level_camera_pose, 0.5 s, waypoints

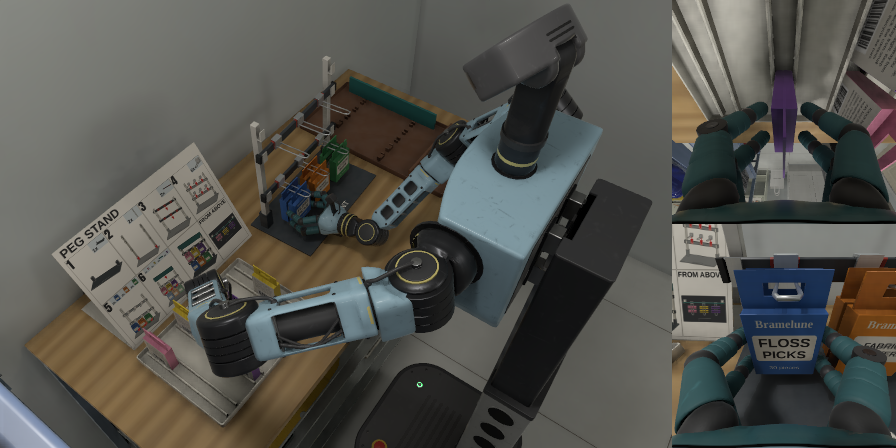R -90 1164 1003, -83 19 53, 53 -1 85, 65, tips 19 -40 131, 19 41 131, -19 41 131, -19 -40 131. L -204 1160 575, 21 97 -14, 59 -1 81, 33, tips 19 25 131, 19 -24 131, -19 -24 131, -19 25 131. Base. Camera 2015, 0 77 63, 100 0 0
R477791501417519553553499585065t500500500i500500500m500500500r500500500 L449790394521597486559499581033t500500500i500500500m500500500r500500500 B500500500

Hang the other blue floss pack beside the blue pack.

R477791501417519553553499585069t500497500i500503500m500503500r500497500 L449790394521597486559499581019t500492500i500508500m500508500r500490500
